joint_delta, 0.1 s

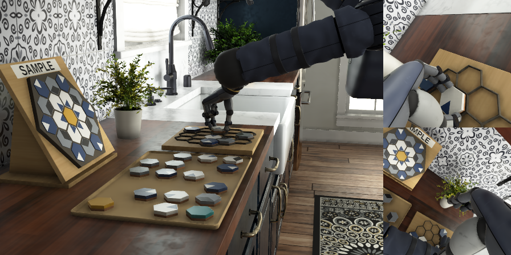R joints 127 14 -84 101 91 -96 87, 440 34 1329, 0 0 -100, 100 0 0, 96, tips 15 -12 123, 21 106 124, 4 106 125, -13 107 122, -28 104 102. L joints 71 0 -92 86 38 -69 66, 505 -165 954, 0 0 -100, -89 46 0, 41, tips 15 -18 124, 24 -74 125, 7 -74 126, -11 -42 56, -22 -42 51. Torso joints 778. Camera 148 1341 1283, 28 -94 -21, -96 -28 0

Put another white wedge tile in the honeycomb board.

R500500500500500500500500 L495501497498494504501486t500497500i500502500m500502500r500500500l501501501
